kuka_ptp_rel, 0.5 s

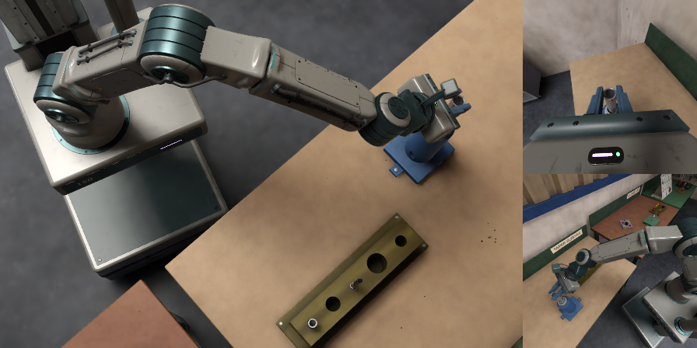R joints -52 33 1 86 70 32 88, 397 636 315, -2 83 -56, 100 2 1, 23. Torso joints 480. Camera 646 108 1478, -23 12 -97, 42 91 1

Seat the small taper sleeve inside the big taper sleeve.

PTP_REL {A1 3.44, A2 4.04, A3 5.04, A4 3.26, A5 8.64, A6 -3.96, A7 -12.70}
GRIP(0.0)
